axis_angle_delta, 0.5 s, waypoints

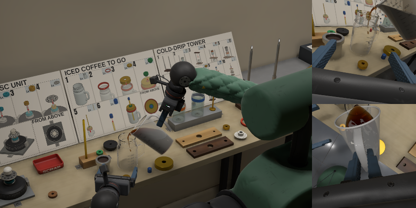R 759 -73 1016, 25 25 -94, 71 -70 0, 14. L 744 104 884, 77 -63 -8, -63 -77 0, 103. Base. Camera -574 736 1979, 75 -44 -50, -51 -86 1

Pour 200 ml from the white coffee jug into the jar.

right position: 0.4 0.4 0.8; rotation: -0.67 0.74 0.00 3.6; gripper: 0.0
left position: 0.0 0.0 0.0
base: 0.0 0.0 0.0
